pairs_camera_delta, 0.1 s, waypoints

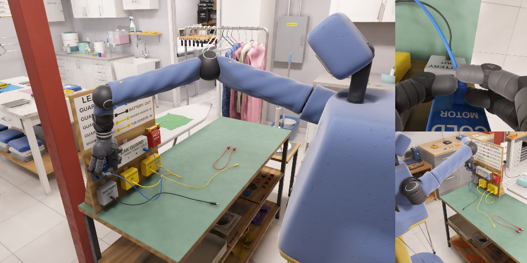R -383 184 1168, -7 92 39, -51 30 -81, 3, tips 0 -16 159, 15 4 159, -15 15 161. Base. Camera 843, -2 -91 -40

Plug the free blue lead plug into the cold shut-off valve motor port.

position x=-7 y=-4 z=+4 rotation rx=-0.1 ry=-0.1 rz=+0.1 grip=-3 thumb thumb_x=+0 thumb_y=+26 thumb_z=-19 index index_x=+0 index_y=-20 index_z=-14 middle middle_x=+0 middle_y=-24 middle_z=-15 | base forward=+0 left=+0 turn_left=+0.0
